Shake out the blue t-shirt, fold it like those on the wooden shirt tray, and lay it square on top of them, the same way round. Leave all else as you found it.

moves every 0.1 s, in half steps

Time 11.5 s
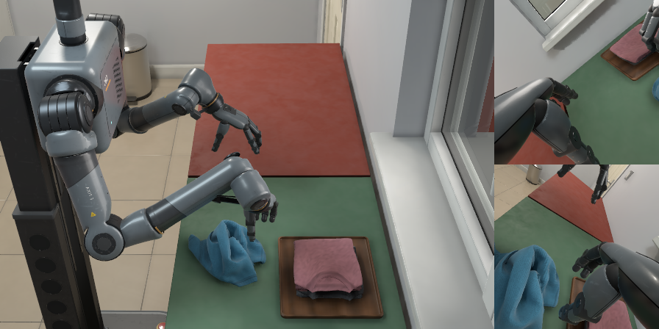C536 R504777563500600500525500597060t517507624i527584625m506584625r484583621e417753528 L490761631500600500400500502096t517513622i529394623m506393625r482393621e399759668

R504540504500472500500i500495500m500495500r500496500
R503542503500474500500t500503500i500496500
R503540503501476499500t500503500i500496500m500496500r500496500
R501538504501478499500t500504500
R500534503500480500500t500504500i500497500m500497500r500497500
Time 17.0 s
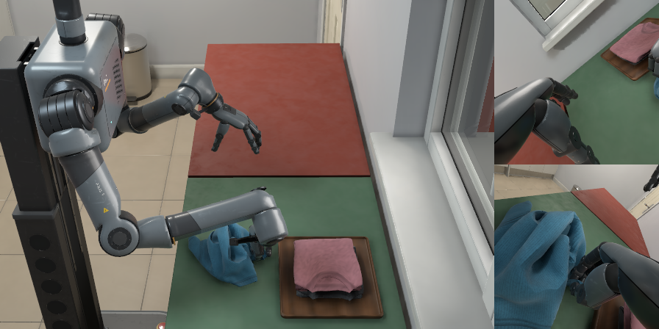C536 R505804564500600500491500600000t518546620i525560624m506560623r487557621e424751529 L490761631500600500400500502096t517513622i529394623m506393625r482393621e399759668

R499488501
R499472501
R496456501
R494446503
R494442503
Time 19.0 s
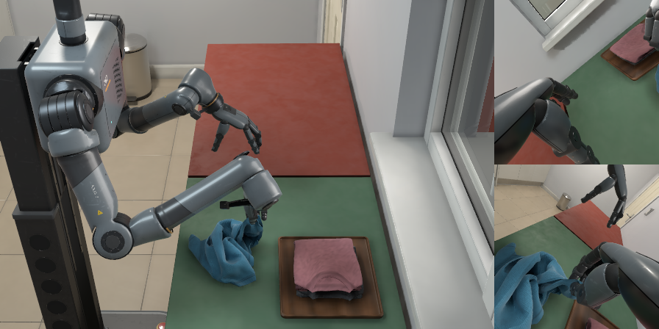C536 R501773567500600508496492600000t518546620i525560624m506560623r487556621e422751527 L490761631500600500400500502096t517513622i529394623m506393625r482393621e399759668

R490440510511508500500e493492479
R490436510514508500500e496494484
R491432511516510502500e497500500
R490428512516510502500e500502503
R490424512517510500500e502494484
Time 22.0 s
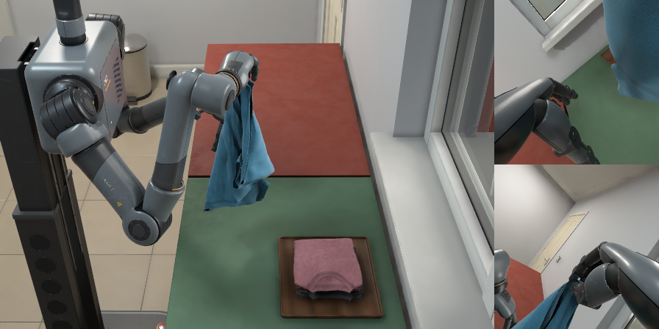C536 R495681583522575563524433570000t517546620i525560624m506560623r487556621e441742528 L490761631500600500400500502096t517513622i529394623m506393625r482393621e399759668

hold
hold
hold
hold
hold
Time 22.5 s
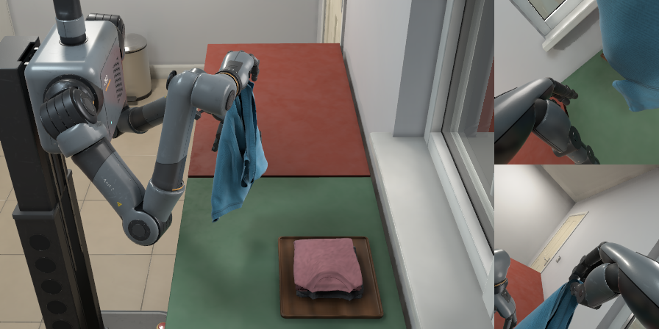C536 R495681583522575563524433570000t517546620i525560624m506560623r487556621e441742528 L490761631500600500400500502096t517513622i529394623m506393625r482393621e399759668

hold
hold
hold
hold
hold
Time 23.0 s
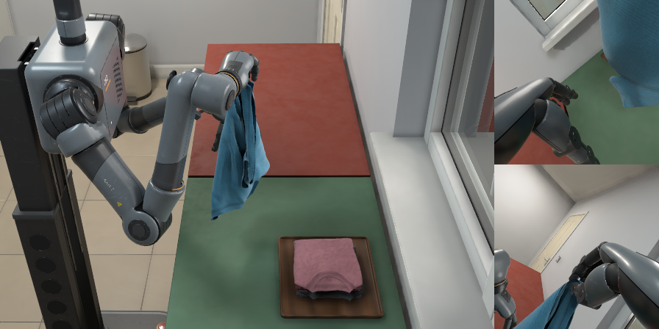C536 R495681583522575563524433570000t517546620i525560624m506560623r487556621e441742528 L490761631500600500400500502096t517513622i529394623m506393625r482393621e399759668

hold
hold
hold
hold
hold
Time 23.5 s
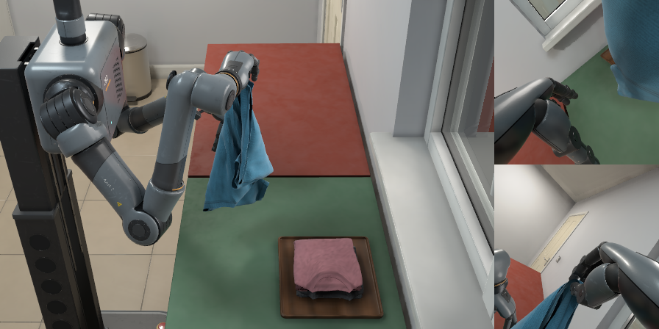C536 R495681583522575563524433570000t517546620i525560624m506560623r487556621e441742528 L490761631500600500400500502096t517513622i529394623m506393625r482393621e399759668

hold
hold
hold
hold
hold
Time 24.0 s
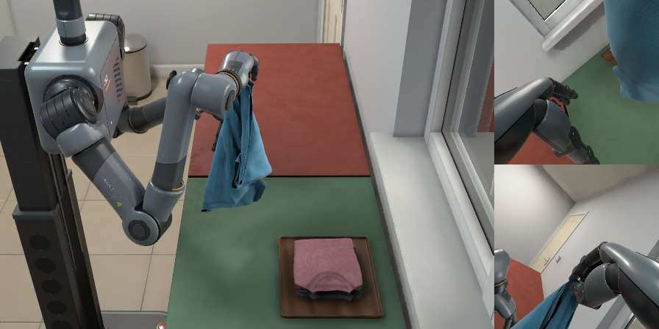C536 R495681583522575563524433570000t517546620i525560624m506560623r487556621e441742528 L490761631500600500400500502096t517513622i529394623m506393625r482393621e399759668

hold
hold
hold
hold
hold
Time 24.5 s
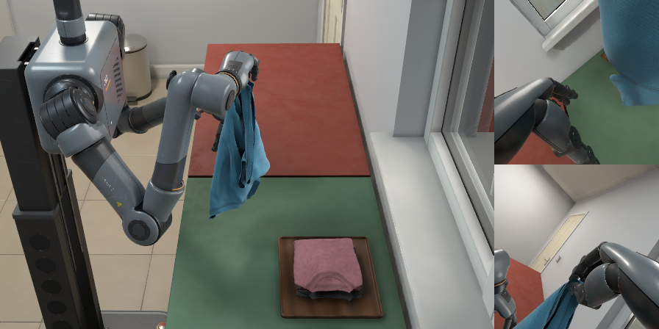C536 R495681583522575563524433570000t517546620i525560624m506560623r487556621e441742528 L490761631500600500400500502096t517513622i529394623m506393625r482393621e399759668

hold
hold
hold
hold
hold
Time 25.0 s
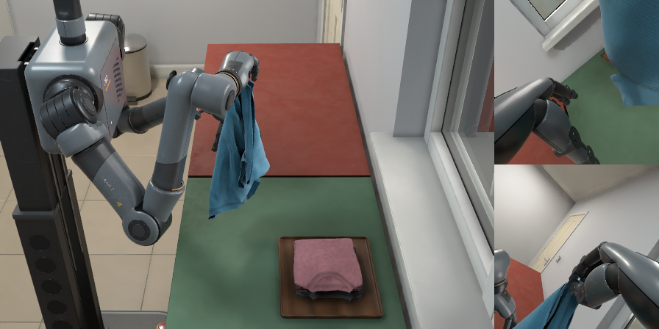C536 R495681583522575563524433570000t517546620i525560624m506560623r487556621e441742528 L490761631500600500400500502096t517513622i529394623m506393625r482393621e399759668

Re490498501 L500502500e493488504
Re483494505 Le487480507
R499502501e477492505 Le484474507
R499502501500502500500e474490505 Le484470507
Re472486505 Le483466508
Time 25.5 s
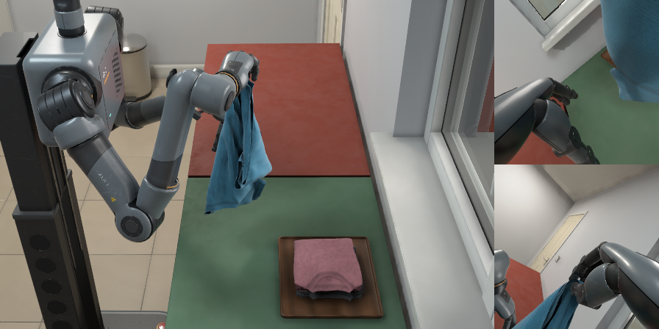C536 R495681583522574563525433570000t517546620i525560624m506560623r487556621e437740529 L490761631500600500400500502096t517513622i529394623m506393625r482393621e396754669

Re469484505 Le481460509
Re467480506 Le481458509
Re466478508 Le481456509
Re466476508 Le483456508
Re466476505 Le484456507
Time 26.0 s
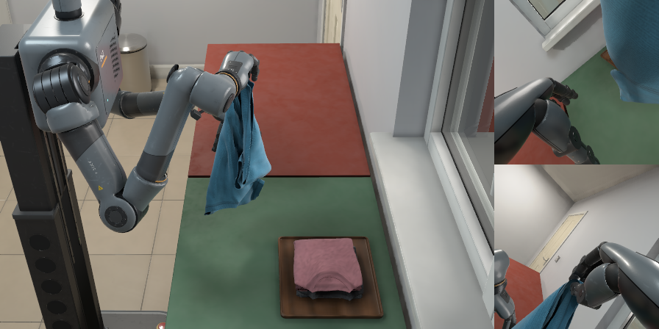C536 R495682583522574563525433570000t517546620i525560624m506560623r487556621e429734531 L490761631500600500400500502096t517513622i529394623m506393625r482393621e391743672

Re467474506 Le487456507
Re469474508 Le487456507
Re470474506 Le489460505
Re474476505 Le493466504
R497498500e479480504 L500498500e494472503
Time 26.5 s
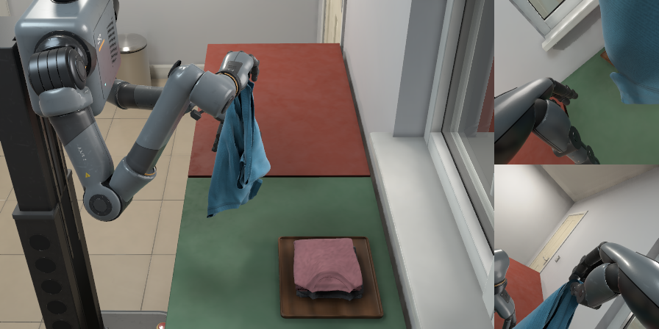C536 R495682583522574563525433570000t517546620i525560624m506560623r487556621e420727533 L490762631500600501400500502096t517513622i529394623m506393625r482393621e388732673

Re484484504 Le496476501
R500498500
Re494492500 Le499490501
hold
hold
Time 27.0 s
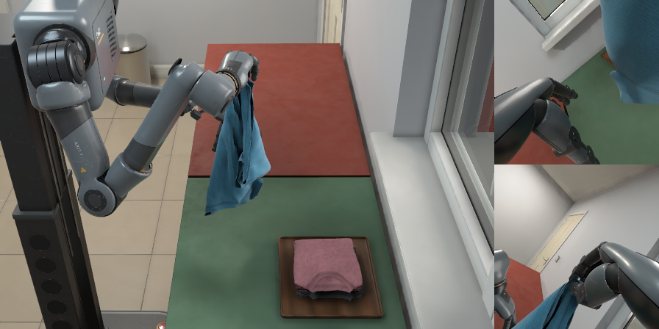C536 R495681583522574563525433570000t517546620i525560624m506560623r487556621e418724534 L490761631500600500400500502096t517513622i529394623m506393625r482393621e388728673

hold
hold
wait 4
R507500502500504500500 L500498500497498500500e500498508
R517500503500508500500 L497496500496498498500t500499500i500501500r500501500e500498514
R523500503500512500500 L497494500493496498500m500501500e495498513
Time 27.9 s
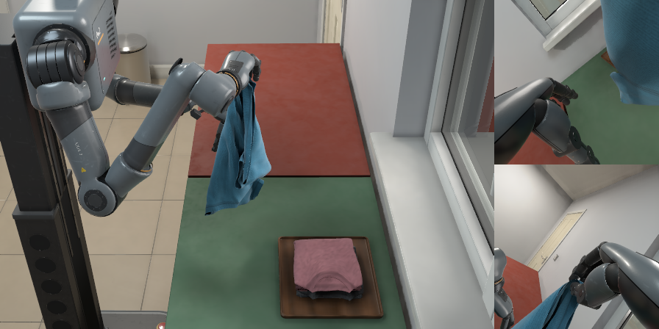C536 R496682583524575562527433570000t517546620i525560624m506560623r487556621e418724534 L490761631501600499400501501096t517512622i529394624m506393625r482393621e388727675

R527498505500514500500i499486495 L499494501492496497500
R528498506500516500500 L500494500490496496500
R531498504500518497500t502514494 L499494499489496497500t500499501i500501501m500502500r500502500
R531500504500520497500t502515493m500495498 L499492499489494497500t500500501i500500501m500501500r500501500
R534500504500522500500r500499500 L499492499489494497500t500499501i500501501m500501500r500501500
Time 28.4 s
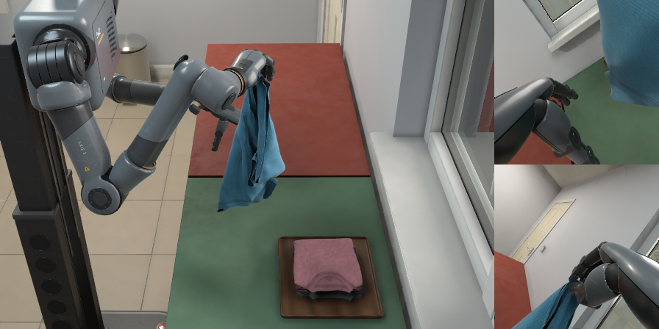C536 R505681584534574558537433564000t517546620i525560624m506560623r487556621e419725535 L490759630504599489400503497096t517511622i529395624m506395625r482395621e385727675

R534500504500522500500i499485494m500494498 L499492499487494498500
R535498505500522500500 L497492500486494497500m500501500r500501500
R537498504500524500500e504500504 L499490499485494495500e483496502
R537500504499526499500t503515493e504500504 L497490497485494495500t500498500i500501500m500502500r500501500e487494510
R535502502499528499500e503502511 L496492496485492495500r500501500e484494507
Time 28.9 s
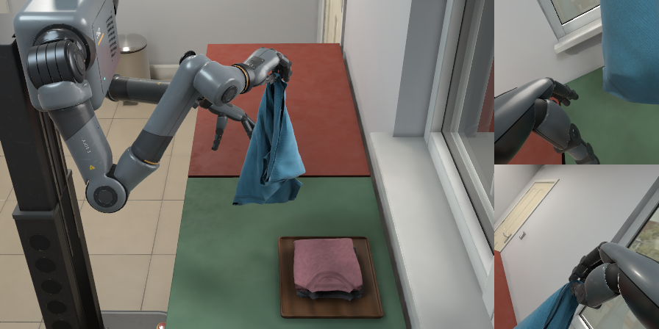C536 R515681585545574549550433555000t517546620i525559624m506560624r487555621e421724537 L489757629508597477401505490096t517511622i529397624m506396624r482396621e381726676

R534500501500528500500e503500509 L497490494485492495500t500498501i500502501m500501500r500501500
R535500499500530500500e505500509 L497490494485492495500i500501500m500501500r500501500
R535500497500530500500e508498506 L497492494485492495500r500502500
R537500492500530500500e511498500 L497492491485494495500t500497501i500503501m500502500e484496498
R538500491499530499500e514496497 L497490491485494495500t500499500i500501500m500502500e487494504
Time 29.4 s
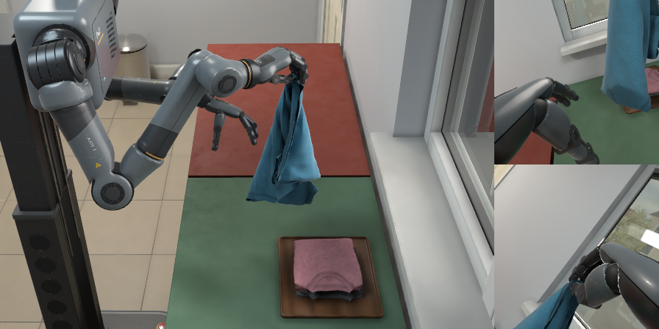C536 R526681583556574536563433539000t517546620i525559624m506559624r487555621e423724539 L489754627514592464402508482093t517508623i529399625m506398624r483398621e376724675

R534500489499530499500e513496499 L497490491485492495500t500498500i500503500r500501500e484494498
R529500489500532500500e511496503 L497490491483492497500t500494501i500505500m500502500r500501500e482494493
R520500486500532500500e507500516 L497492489482492495500t499500500i500499500r500501500e486494503
R513500485499532499500e505502517 L496490487483492494500t499500500i500499500r500502500e490494512
R507500485499532499500e504500507 L496492487485492495500m500501500e487494504
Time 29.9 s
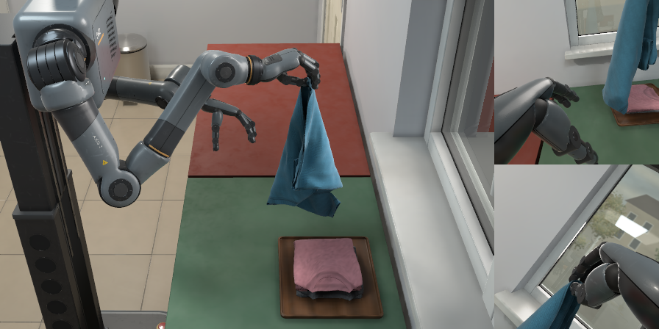C536 R533682579564574518572433519000t517546620i525559624m506559624r487555621e425724541 L488751624521585451404508474088t517505624i528401625m506400624r483400621e372723675

R503498483500532500500e506498500 L497490486483492494500i500501499m500502500r500502500e485494490
R500500480499532501500e509496495 L498492483483492494500t500497500i500501500e486494494
R500500480499532501500e510494493 L496492482483494497500t500499500i500501500m500502500r500502500e490496501
R500500480500530500500e510496504 L496492482483494497500t500497500i500502500r500501500e490496498
R500500483500530500500e511496506 L496490482485492495500t500500499m500501500r500502500e487496493
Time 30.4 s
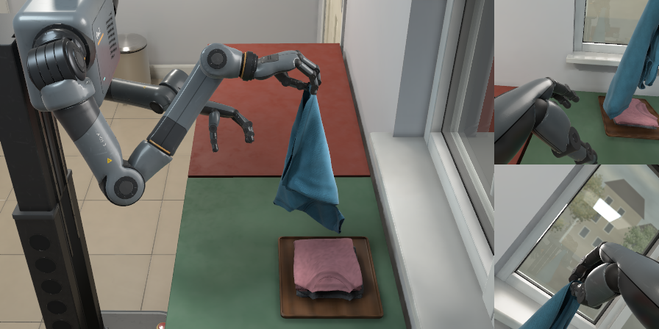C536 R534681573567574498574433497000t517546620i525559624m506559624r487555621e427723540 L488749619527575440406508466084t517503624i528403625m506402624r483402621e369722674

R497498486499530499500e514496509 L498490480483492494500t500498500i500501500m500501500r500501500e488496487
R499498487497530500500e517494506 L498492480483492494500t500500499m500502500r500502500e488496484
R496500490499528501500e520492509 L498494480485494495500r500501500e486496483
R496500493500528500500e522490506 L496492479485494495500m500501500r500501500e488496481
R492500494500528500500e521492508 L496490479485492495500i500501500m500501500r500501500e488496479
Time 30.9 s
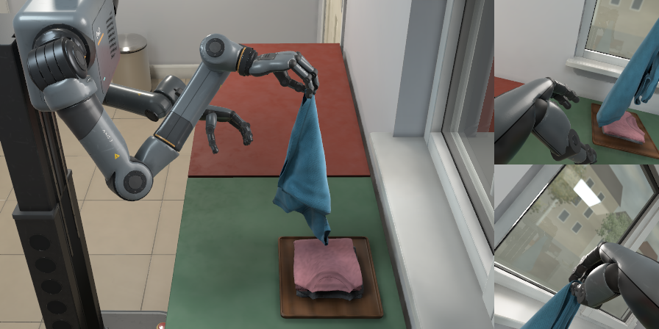C536 R533681569564574480571433477000t516546620i525559624m506559624r487555621e432721542 L487746613535564432409506459081t517502623i528404625m506404624r483404621e366721670

R486500497499526501500e521490505 L496492479485492495500t500499500i500502500m500501500e488494476
R480500497499524501500e517492506 L498492480485494495500r500501500e488494473
R479500495500524500500e516490502 L498494480486494497500t500498501i500502500m500501500r500501500e489494471
R476500495500522500500e514492506 L498494480486494497500i500501500m500501500r500501500e489494471
R476498495500522500500e510496513 L499492479487494495500i500501500m500502500r500502500e489494471
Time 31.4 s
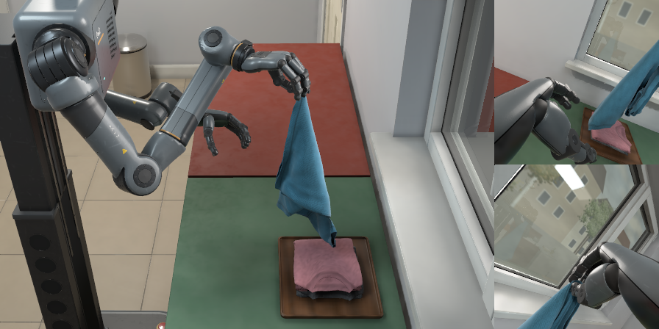C536 R528681567558574465563433462000t516546620i525559624m506559624r487555621e436719543 L487744607542553426412503453078t517500624i528406625m506405624r483405621e362719663

R477500497501520501500 L498494480489494497500t500499500r500501500e488492467
R477500497500518503500 L498494483489496497500i500501500r500501500e487490463
R477500497499516501500 L498496483492496497500t500497500i500502500m500501500e491490467
R479498498500514500500 L497496486492496497500t499500500i500501500e493492479
R487498498500508500500 L499496490t500501500e503502509
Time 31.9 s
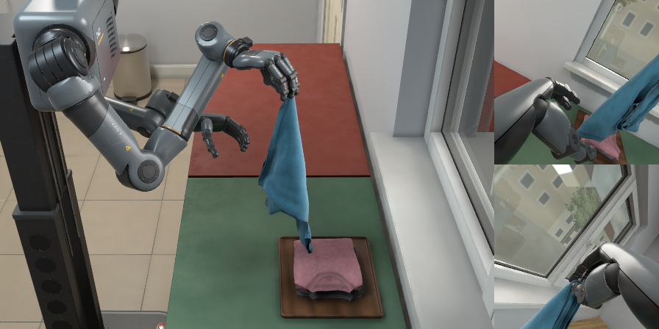C536 R521681566551574457557433452000t516546620i525559624m506559624r487555621e437719547 L486742603546545424414501449074t517498624i528408625m506407624r483407621e360717655

R496500501 Lt500501500e513514540
Le523518559
L500500503e527518566
Ri499486495 Le534516570
R499500499500502500500 Lr500501500e541514572
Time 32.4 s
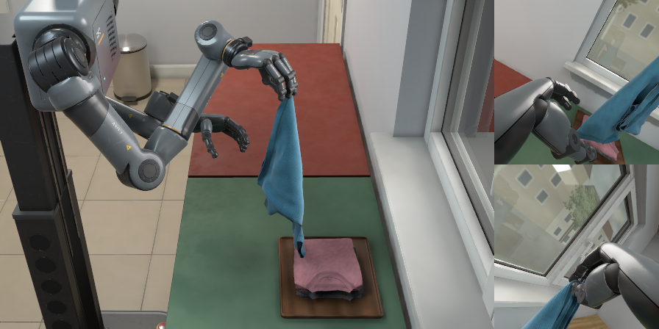C536 R521681567551574456556433451000t516546620i525559624m506559624r487555621e437719547 L486742602547544423414501448075t517499624i528408625m506407624r483407621e366721669

R494498497500504500500 L499500496497500500500e530508546
R490500498500508500500t503516493m500494498r500499500 L499498490494498500500e514504517
R490500498
Ri499485495
Ri499485494
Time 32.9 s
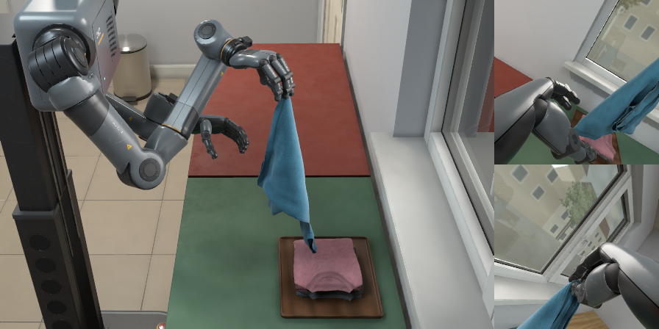C536 R519681566549574454554433449000t516546620i525559625m506559624r487554621e437719548 L486741601547542423415500448075t517499624i528408625m506407624r483407621e370722675

Rt504517492m500493497r500499500
Ri499485494
hold
hold
hold
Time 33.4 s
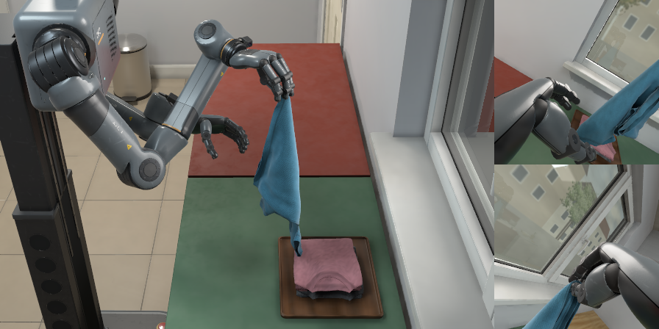C536 R519681566549574454554433449000t516546620i524558625m506559624r487554621e437719548 L486741601547542423415500448075t517499624i528408625m506407624r483407621e370722675

hold
hold
hold
hold
hold
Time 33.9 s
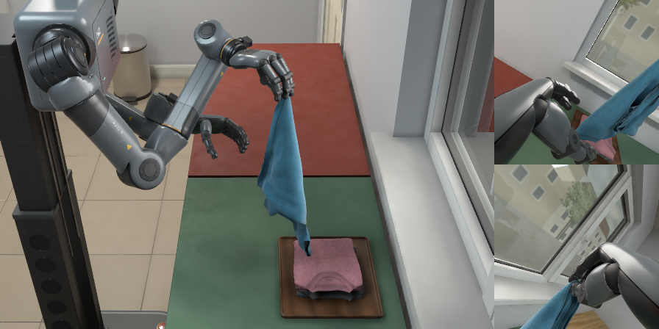C536 R519681566549574454554433449000t516546620i524558625m506559624r487554621e437719548 L486742601547542423415500448075t517499624i528408625m506407624r483407621e370722675

hold
hold
hold
hold
hold
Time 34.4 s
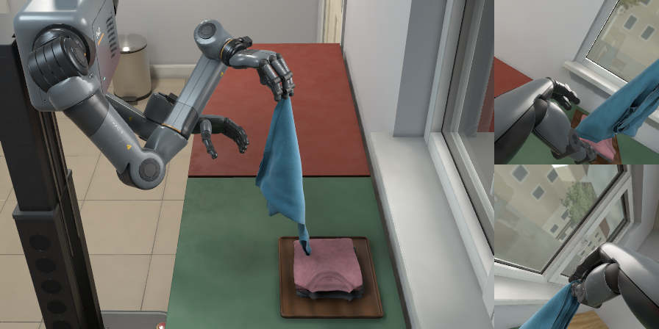C536 R519681566549574454554433449000t516546620i524558625m506559624r487554621e437719548 L486741601547542423415500448075t517499624i528408625m506407624r483407621e370722675

hold
hold
hold
hold
hold
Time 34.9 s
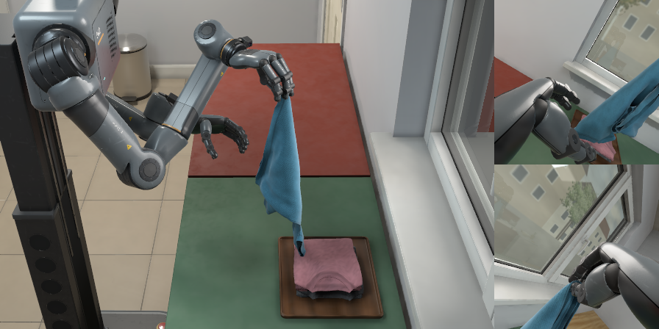C536 R519681566549574454554433449000t516546620i524558625m506559624r487554621e437719548 L486741601547542423415500448075t517499624i528408625m506407624r483407621e370722675

hold
hold
hold
hold
hold
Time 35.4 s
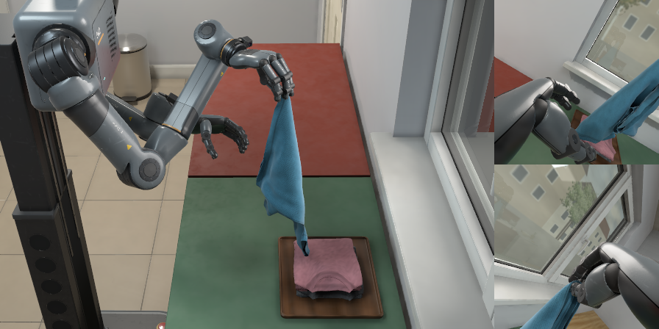C536 R519681566549574454554433449000t516546620i524558625m506559624r487554621e437719548 L486741601547542423415500448075t517499624i528408625m506407624r483407621e370722675

hold
hold
hold
hold
L499512496500506500500r500501500
L500524492500512503500t500496500i500503500m500502500r500504500
